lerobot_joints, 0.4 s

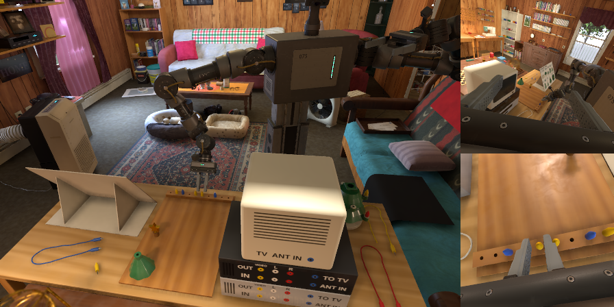R joints 6 84 -89 118 40 -40 -96, 283 -540 821, 59 -21 -78, -34 -94 0, 22. L joints 78 54 -35 138 -40 15 -65, 382 98 1391, 12 -98 -14, -99 -12 0, 110. Torso joints 816. Camera 1217 -547 1600, -83 13 -54, 17 98 -3
{"right_j1.pos": 6.0, "right_j2.pos": 84.2, "right_j3.pos": -88.9, "right_j4.pos": 118.4, "right_j5.pos": 40.3, "right_j6.pos": -40.3, "right_j7.pos": -96.2, "right_grip.pos": 20, "left_j1.pos": 78.0, "left_j2.pos": 54.4, "left_j3.pos": -34.8, "left_j4.pos": 138.0, "left_j5.pos": -40.5, "left_j6.pos": 14.6, "left_j7.pos": -64.9, "left_grip.pos": 100, "t1.pos": 816.0}

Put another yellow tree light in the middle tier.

{"right_j1.pos": 10.6, "right_j2.pos": 81.9, "right_j3.pos": -93.9, "right_j4.pos": 115.1, "right_j5.pos": 40.0, "right_j6.pos": -39.8, "right_j7.pos": -94.9, "right_grip.pos": 20, "left_j1.pos": 78.0, "left_j2.pos": 54.5, "left_j3.pos": -34.8, "left_j4.pos": 138.0, "left_j5.pos": -40.5, "left_j6.pos": 14.6, "left_j7.pos": -64.9, "left_grip.pos": 100, "t1.pos": 816.0}
